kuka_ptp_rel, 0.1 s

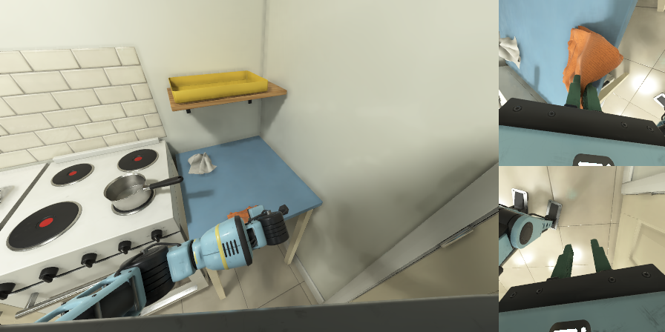R joints -6 41 -50 90 18 -51 18, 112 -295 570, 0 0 -100, 51 -86 0, 32. L joints 51 -1 -75 86 3 -101 1, 447 -33 876, 58 22 -78, -73 -28 -62, 7. Torso joints 517. Base. Head -3 40. Camera 97 -4 1451, 76 -4 -65, -5 -100 0

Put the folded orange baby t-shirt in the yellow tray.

L: PTP_REL {A1 0.84, A2 0.02, A3 2.35, A4 -0.34, A5 2.98, A6 -0.36, A7 -1.92}
L: GRIP(4.0)
